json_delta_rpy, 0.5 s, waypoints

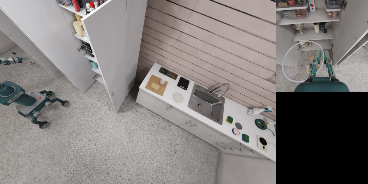R 491 -14 585, 90 -4 -44, -4 -100 1, 7. Base. Camera 290 -1712 1721, 44 12 -89, 47 -87 12

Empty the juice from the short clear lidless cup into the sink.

{"arm": {"position": {"x": -0.1, "y": 1.1, "z": 0.1}, "rotation": {"roll": 0.3, "pitch": 0.6, "yaw": 0.5}, "grip": 0.00}, "base": {"forward": -2.3, "left": -87.2, "turn_left": -0.1}}
